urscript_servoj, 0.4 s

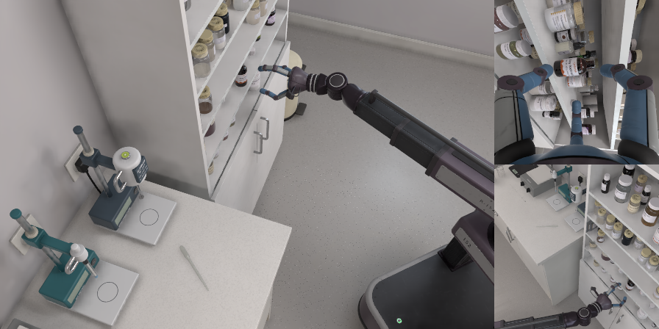R joints 71 116 124 73 -28 -34, 441 -815 1008, 71 -69 -14, -38 -54 75, 81, tips 0 -48 147, 42 24 147, -42 24 147. Torso joints 563. Camera 966 213 2139, -23 -52 -82, -91 42 -1
servoj([1.2461, 0.116, 0.124, 1.2696, -0.4881, -0.5887])
rq_move(110)
set_thumb([0.000, -0.048, 0.147])
set_index([0.042, 0.024, 0.147])
set_middle([-0.042, 0.024, 0.147])
set_torso([0.563])

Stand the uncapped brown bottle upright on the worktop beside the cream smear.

servoj([1.2465, 0.116, 0.124, 1.2895, -0.4861, -0.6074])
set_index([0.042, 0.025, 0.147])
set_middle([-0.042, 0.025, 0.147])
set_torso([0.550])
